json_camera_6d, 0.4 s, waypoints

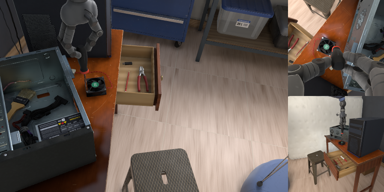R -205 -158 856, -11 67 74, -80 39 -47, 22, tips 0 -20 174, 15 24 176, -15 25 177. Camera 1470, 8 -66 -75
{"arm": {"position": [-0.205, -0.158, 0.856], "rotation": [0.596, 0.636, -0.489, -0.795, 0.385, -0.468], "gripper": 0.022, "thumb": [0.000, -0.020, 0.174], "index": [0.015, 0.024, 0.176], "middle": [-0.015, 0.025, 0.177]}}

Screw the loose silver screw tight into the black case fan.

{"arm": {"position": [-0.204, -0.148, 0.868], "rotation": [-0.132, 0.741, -0.658, -0.987, -0.159, 0.020], "gripper": 0.007, "thumb": [0.000, 0.008, 0.160], "index": [0.015, 0.000, 0.168], "middle": [-0.015, -0.001, 0.167]}}
